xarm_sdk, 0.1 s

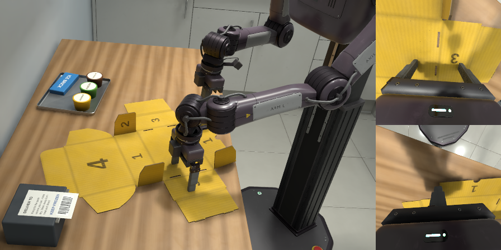R 369 -147 64, 7 -1 -100, 15 99 0, 0. L 572 60 15, 1 0 -100, 15 99 0, 104. Base. Camera 1077 735 784, -48 -65 -58, -84 54 10
right.set_servo_cartesian([368.9, -146.9, 63.6, -179.9, 3.8, 171.3])
right.set_gripper_position(0)
left.set_servo_cartesian([572.5, 59.9, 14.8, -179.9, 0.7, 171.1])
left.set_gripper_position(805)
base.move(0.0, 0.0, 0.0)

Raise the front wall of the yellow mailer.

right.set_servo_cartesian([389.3, -149.8, 79.2, -179.9, 4.0, 171.3])
left.set_servo_cartesian([567.1, 60.2, -1.6, -179.8, -0.1, 171.1])
left.set_gripper_position(806)
